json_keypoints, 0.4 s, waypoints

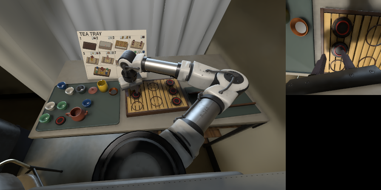R 633 32 80, 1 0 -100, 35 -94 0, 45. Base. Camera 242 -5 605, 58 -4 -82, -6 -100 0
{"arm": {"points": [632.6, 31.3, 200.0, 622.0, 62.2, 80.0, 644.7, 0.8, 80.0]}, "base": [0.0, 0.0, 0.000]}

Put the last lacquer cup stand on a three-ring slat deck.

{"arm": {"points": [592.8, 170.2, 225.4, 574.8, 198.6, 105.3, 612.8, 141.7, 105.6]}, "base": [0.0, -0.1, 0.000]}
